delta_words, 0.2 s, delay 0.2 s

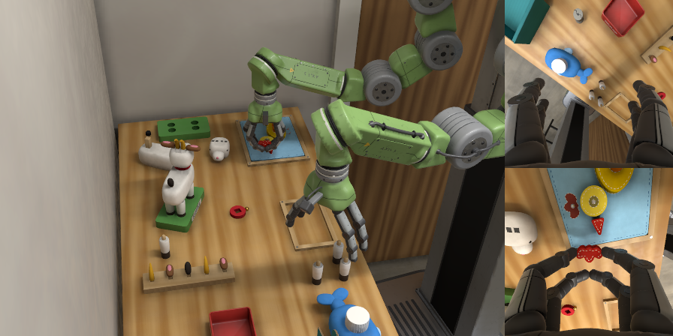R 37 1045 1439, 0 100 0, 100 0 0, 33, tips 19 -24 146, 18 25 146, -18 7 141, -18 -7 141. L 147 865 898, 1 100 0, -77 1 64, 126, tips 18 74 147, 18 -74 147, -18 -74 147, -18 74 147. Base. Camera 1115, 0 62 79, 100 0 0

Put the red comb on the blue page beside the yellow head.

R left 20 down 3 away 37 cw 37 close 15t500514496i500480494m500498499r500502499 L right 0 tipaway 0 B500500500
